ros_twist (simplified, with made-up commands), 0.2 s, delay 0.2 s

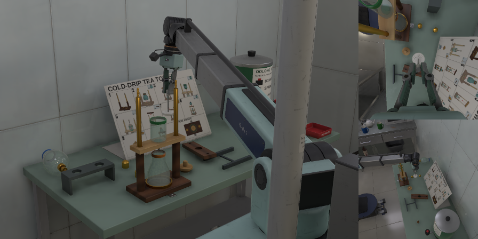R 838 -274 300, -3 17 -99, 98 18 0, 13. Base. Camera -512 799 791, 72 -60 -33, -64 -77 0

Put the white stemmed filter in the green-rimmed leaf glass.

twist: {linear: {x: -0.140, y: 0.162, z: 0.061}, angular: {x: 0.00, y: 0.00, z: 0.00}}
gripper: {position: 0.000}
cmd_vel: {linear: {x: 0.000, y: 0.000}, angular: {z: 0.00}}
